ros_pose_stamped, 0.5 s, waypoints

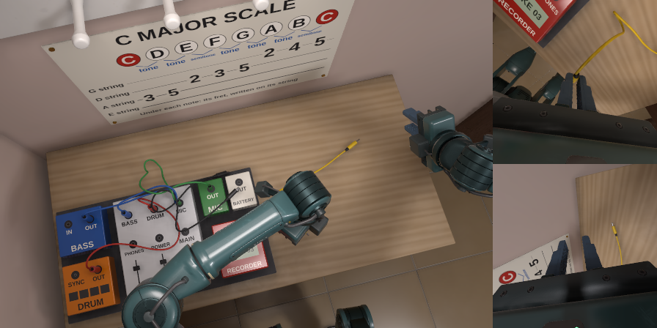R 584 -239 232, 70 1 -71, -70 -12 -70, 26. L 432 27 163, -14 -5 -99, 60 -80 -5, 9. Base. Camera 347 155 1039, 27 -5 -96, -23 -97 -1
right_pose: {position: {x: 0.5843, y: -0.2387, z: 0.2315}, orientation: {x: -0.694, y: 0.611, z: -0.281, w: 0.256}}
right_gripper: {position: 0.0257}
left_pose: {position: {x: 0.4324, y: 0.0268, z: 0.1628}, orientation: {x: -0.945, y: -0.317, z: 0.075, w: 0.000}}
left_gripper: {position: 0.0086}
base: {forward: 0.0000, left: 0.0000, turn_left: 0.000}

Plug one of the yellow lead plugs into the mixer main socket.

right_pose: {position: {x: 0.5843, y: -0.2387, z: 0.2315}, orientation: {x: -0.696, y: 0.610, z: -0.283, w: 0.252}}
left_pose: {position: {x: 0.4292, y: 0.1444, z: 0.1687}, orientation: {x: -0.923, y: -0.332, z: -0.177, w: 0.082}}
left_gripper: {position: 0.0000}
base: {forward: 0.0000, left: -0.0005, turn_left: 0.000}
